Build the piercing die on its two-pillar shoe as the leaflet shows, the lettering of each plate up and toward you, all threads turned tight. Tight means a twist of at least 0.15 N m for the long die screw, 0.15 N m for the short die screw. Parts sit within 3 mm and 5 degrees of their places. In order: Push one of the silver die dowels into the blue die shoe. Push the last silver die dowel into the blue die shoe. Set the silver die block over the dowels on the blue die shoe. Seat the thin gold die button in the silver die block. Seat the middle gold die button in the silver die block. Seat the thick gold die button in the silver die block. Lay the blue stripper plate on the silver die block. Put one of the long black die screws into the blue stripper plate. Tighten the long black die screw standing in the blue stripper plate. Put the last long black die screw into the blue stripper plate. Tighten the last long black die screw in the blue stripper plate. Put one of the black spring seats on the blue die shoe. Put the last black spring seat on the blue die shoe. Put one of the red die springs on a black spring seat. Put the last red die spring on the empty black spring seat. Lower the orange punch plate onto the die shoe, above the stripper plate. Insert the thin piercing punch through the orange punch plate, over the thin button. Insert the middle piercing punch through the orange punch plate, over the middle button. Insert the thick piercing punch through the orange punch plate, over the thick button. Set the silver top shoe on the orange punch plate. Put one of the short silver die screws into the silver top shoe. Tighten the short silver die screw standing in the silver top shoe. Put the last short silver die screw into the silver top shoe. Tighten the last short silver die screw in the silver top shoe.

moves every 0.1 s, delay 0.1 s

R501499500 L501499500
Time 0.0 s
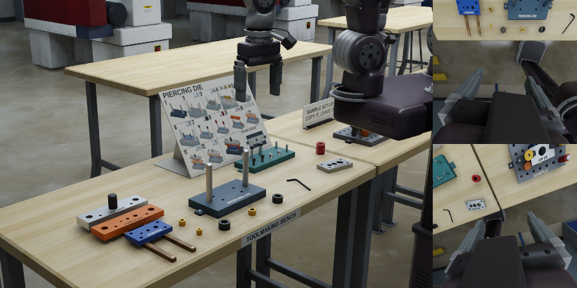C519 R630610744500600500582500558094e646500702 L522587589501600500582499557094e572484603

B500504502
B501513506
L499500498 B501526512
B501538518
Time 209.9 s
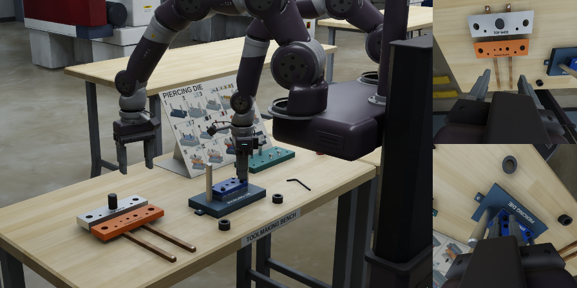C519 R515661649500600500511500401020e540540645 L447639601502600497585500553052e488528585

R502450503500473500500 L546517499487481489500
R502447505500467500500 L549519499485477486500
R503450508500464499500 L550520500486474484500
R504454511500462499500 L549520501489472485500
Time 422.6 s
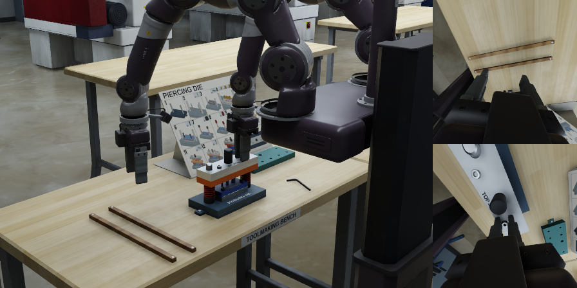C519 R515650652500600500440500580017e539527646 L447639590500600500460500592070e482521579

R504499499500445500500
R505499499500445501500
R504499500500444501500
R504499500500448500484
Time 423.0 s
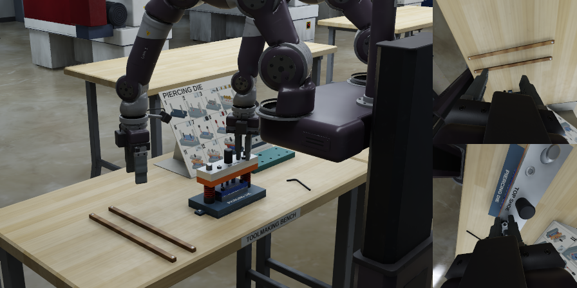C519 R516650651500600500401500511017e540527646 L447639590500600500460500592070e482521579

R503499500500468500500
R502500500500489500500
hold
R501500500500504500500
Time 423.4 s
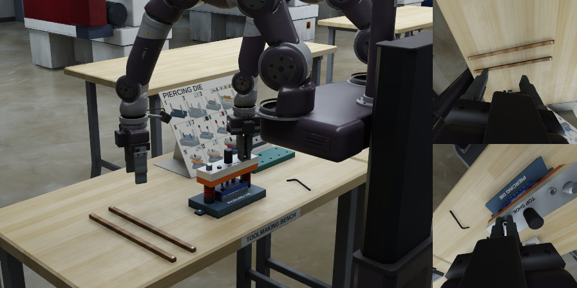C519 R517649652500600500404500472012e540527646 L447639590500600500460500592070e482521579

R500500500500523500500
R499500500500543500500
R499500500500553500500
R498500500501555500500
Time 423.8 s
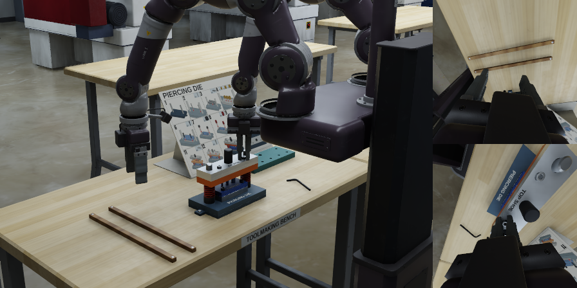C519 R516649652500600500401500514012e540527646 L447639590500600500460500592070e482521579

R498500501501556500500
R498499502500555501500
R498499502500555501500
R498499503500555501500
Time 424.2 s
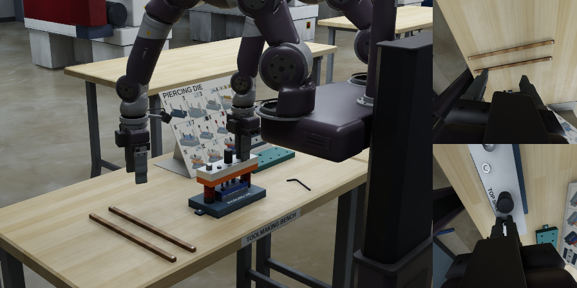C519 R516650652500600500443500582012e539527646 L447639590500600500460500592070e482521579

R498499503500555501500
R499499504501555501500
R500499505501556500500
R501499504500553500510
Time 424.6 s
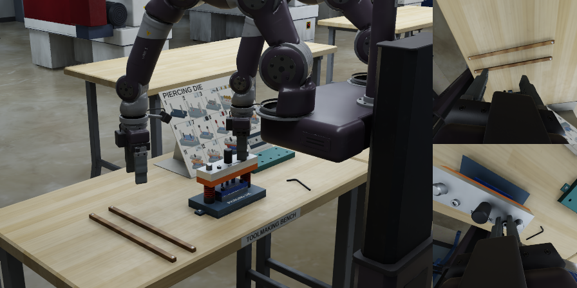C519 R515650653500600500521500598012e539527647 L447639590500600500460500592070e482521579

R502499504500533501504
R503499502501512501500
R504499501501502500500
R503499500
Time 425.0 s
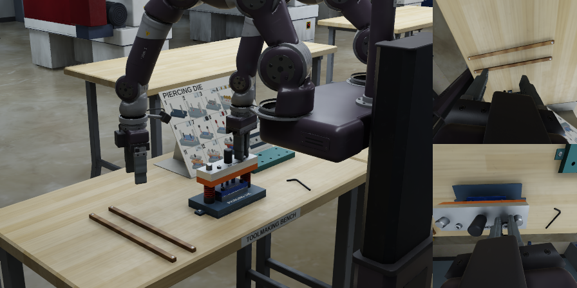C519 R515650654500600500558500582016e540527648 L447639590500600500460500592070e482521579

hold
hold
R503499499500475500500
R503499498500451500500
R501499497500442500500
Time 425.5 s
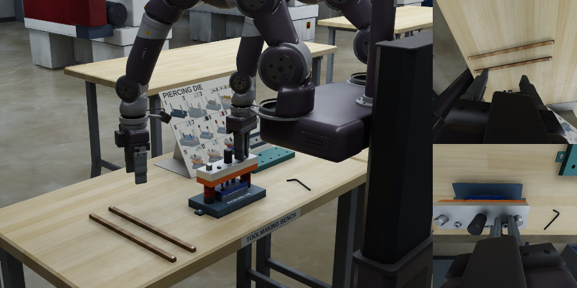C519 R515650653500600500546500589016e540527647 L447639590500600500460500592070e482521579

R500499497500441500500
R501500498500441500500
R500499499500441500500
R503500498500441500500
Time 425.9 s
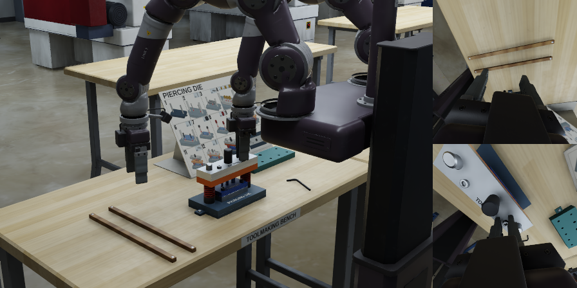C519 R515649652500600500462500592016e539527647 L447638590500600500460500592070e482521579

R504499498500445500484
R504499499500466500500
R502499499500488500500
hold
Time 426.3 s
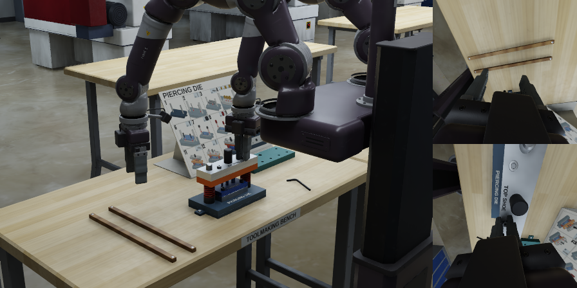C519 R516650652500600500410500543012e539527646 L447639590500600500460500592070e482521579

R501499500500504500500
R500499500500524500500
R499499501500546500500
R499499502500557501500
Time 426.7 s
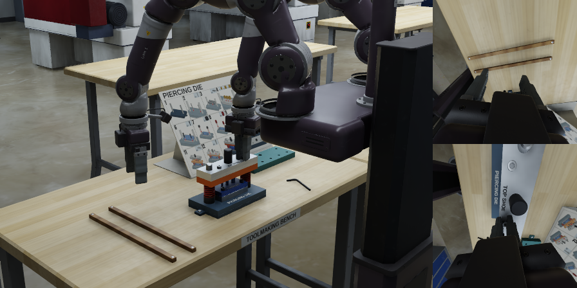C519 R516650652500600500416500554012e539527646 L447639590500600500460500592070e482521579

R500499503501559501500
R500499504500560500500
R500499504500559500500
R501499504501559500500
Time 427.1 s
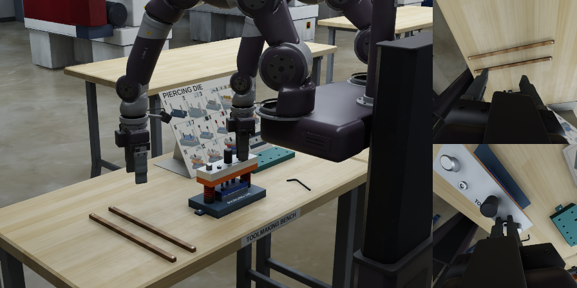C519 R515650652500600500486500599013e539527647 L447639590500600500460500592070e482521579

R502499504501555501510
R502499503500535501504
R503499502500513500500
hold
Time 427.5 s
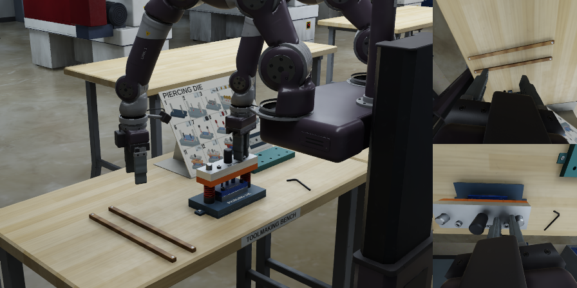C519 R514649653499600500555500583017e539527647 L447639590500600500460500592070e482521579

hold
hold
hold
R503492500
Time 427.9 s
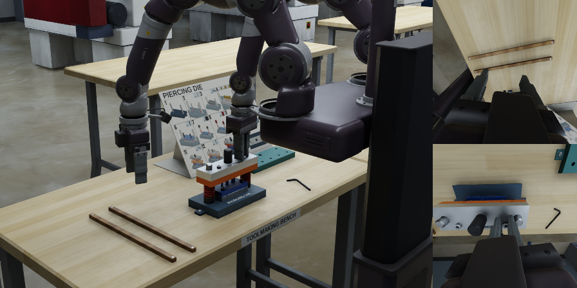C519 R515650654499600500557500582016e540527647 L447639590500600500460500592070e482521579

R504482500
R507470503500500500500
R512462506
R523462511
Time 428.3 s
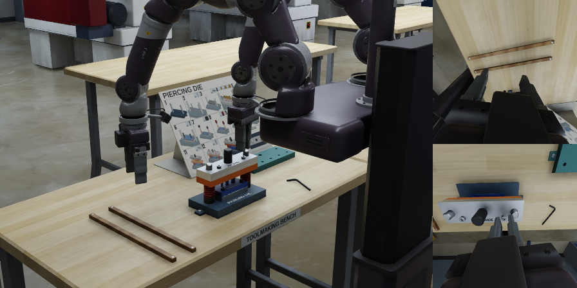C519 R516641654499600500557500582016e543521647 L447639590500600500460500592070e482521579

R533467516500500499540
R538476519500500499540
R538485519500500499540
R529495514500500499511
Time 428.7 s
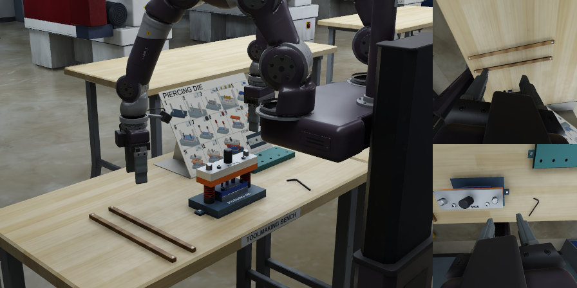C519 R530628661499600500558501582058e555509649 L447639590500600500460500592070e482521579

R519501509
R510502504
R504500501
hold
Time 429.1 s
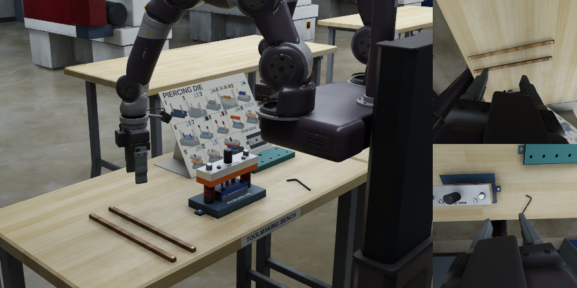C519 R536628665500600500558500582060e560507653 L447639590500600500460500592070e481521579

hold
hold
hold
hold
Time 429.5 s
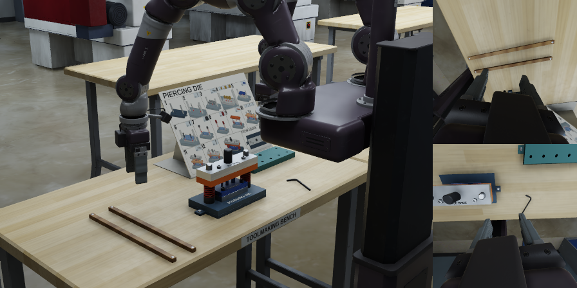C519 R536628664500600500558500582060e560507652 L447639590500600500460500592070e482521579

hold
hold
hold
hold
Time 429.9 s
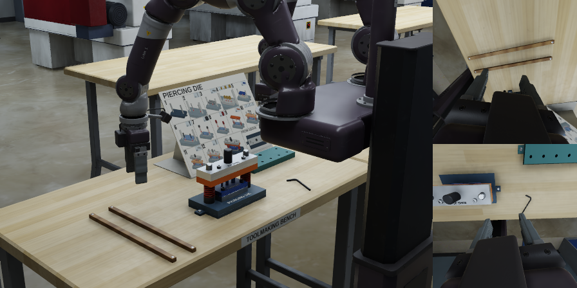C519 R536628664500600500558500582060e560507652 L447639590500600500460500592070e482521579

hold
hold
hold
hold
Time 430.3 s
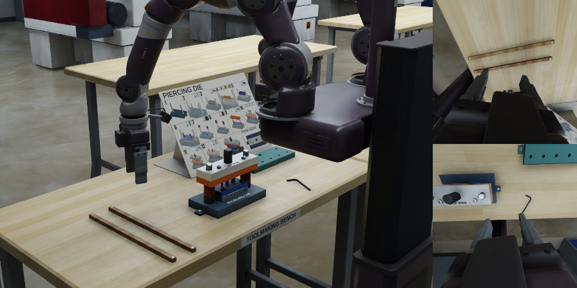C519 R536628664500600500558500582060e560507652 L447639590500600500460500592070e482521579

done
